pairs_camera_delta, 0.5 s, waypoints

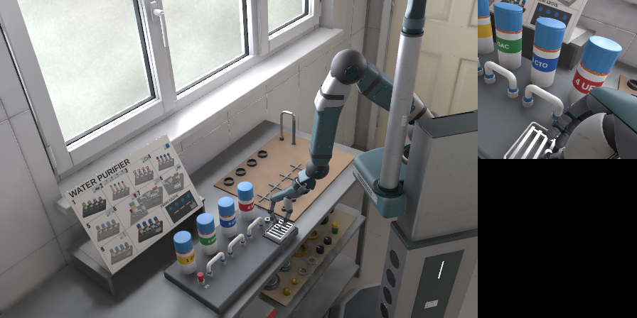R 140 216 1576, -7 98 17, -82 -15 55, 19, tips 15 29 125, 21 63 125, 4 63 125. Base. Camera 1166, -6 -82 -57

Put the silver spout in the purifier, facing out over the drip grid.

position x=+5 y=-22 z=-5 rotation rx=+0.1 ry=+0.8 rz=+0.6 grip=-1 thumb thumb_x=+0 thumb_y=+1 thumb_z=+0 index index_x=+0 index_y=+1 index_z=+0 middle middle_x=+0 middle_y=+1 middle_z=+0
